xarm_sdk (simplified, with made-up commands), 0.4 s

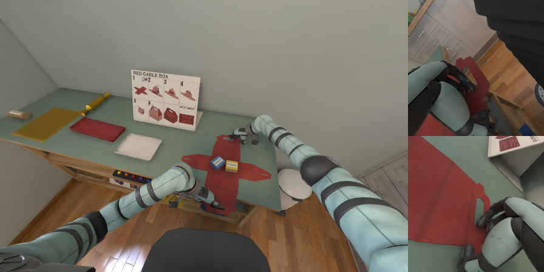R 619 -136 -2, 0 0 -100, 50 87 0, 19, tips 13 17 91, 14 60 91, 5 37 57. L 282 14 -5, 0 0 -100, 16 99 0, 21, tips 13 -16 90, 14 -62 91, 5 -37 56. Base. Head 4 44. Camera 115 7 596, 66 6 -75, 8 -100 -1
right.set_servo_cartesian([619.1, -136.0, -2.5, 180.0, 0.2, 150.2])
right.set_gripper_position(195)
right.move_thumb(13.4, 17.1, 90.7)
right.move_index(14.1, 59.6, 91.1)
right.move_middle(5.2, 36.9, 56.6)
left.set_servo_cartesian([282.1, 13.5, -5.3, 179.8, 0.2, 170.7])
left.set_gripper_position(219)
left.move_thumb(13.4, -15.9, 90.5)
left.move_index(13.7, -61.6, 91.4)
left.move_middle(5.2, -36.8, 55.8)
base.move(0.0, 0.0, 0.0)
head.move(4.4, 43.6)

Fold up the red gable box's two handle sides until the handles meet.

right.set_servo_cartesian([619.1, -136.5, 1.9, 178.2, 5.4, 150.2])
right.set_gripper_position(38)
right.move_thumb(14.6, 26.5, 87.5)
right.move_index(16.1, 48.4, 86.9)
right.move_middle(5.2, 36.9, 54.2)
left.set_servo_cartesian([282.6, 13.9, 1.7, 179.7, -5.5, 171.1])
left.set_gripper_position(65)
left.move_thumb(13.3, -19.5, 89.5)
left.move_index(13.7, -57.5, 90.1)
left.move_middle(5.2, -36.8, 55.5)
base.move(-0.1, -0.1, 0.0)
